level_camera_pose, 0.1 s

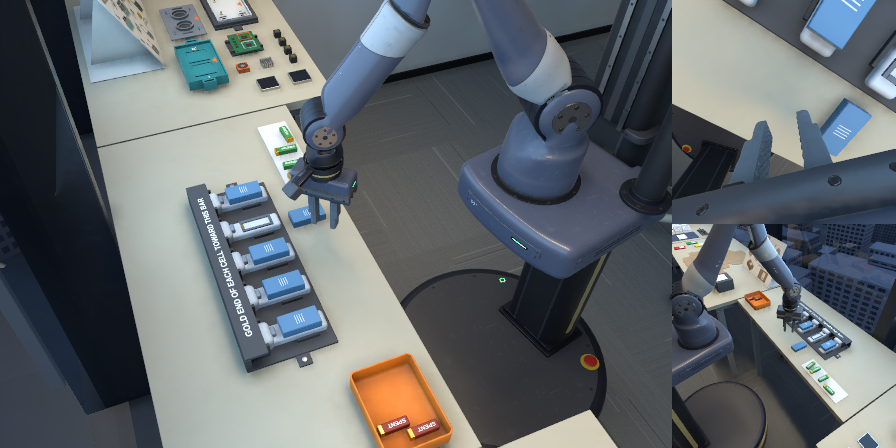R -18 866 834, 1 100 0, -94 1 35, 27. Base. Camera 933, 0 73 69, 100 0 0
R496716458501600500406501535027 B500500500

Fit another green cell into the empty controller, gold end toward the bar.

R491717474501600500402501518027
